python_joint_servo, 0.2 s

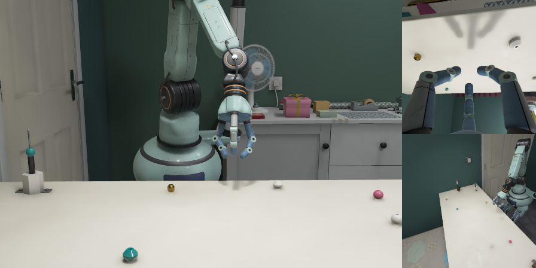R joints -20 -1 133 -58 25 28, 400 70 99, 46 -15 -88, 68 69 24, 36, tips 0 -26 147, 23 13 147, -23 13 147. Torso joints 160. Base. Camera 1399 -231 349, -96 20 -19, 21 98 -1
arm.servo_j([-0.349, -0.022, 2.322, -1.018, 0.428, 0.494])
arm.gripper.move(0.036)
arm.move_thumb(0.000, -0.026, 0.147)
arm.move_index(0.023, 0.013, 0.147)
arm.move_middle(-0.023, 0.013, 0.147)
torso.move(0.160)
base.move(0.000, 0.000, 0.000)

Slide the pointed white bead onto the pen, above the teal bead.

arm.servo_j([-0.464, 0.066, 2.276, -1.133, 0.433, 0.630])
arm.move_thumb(0.000, -0.025, 0.147)
arm.move_index(0.022, 0.013, 0.147)
arm.move_middle(-0.022, 0.013, 0.147)
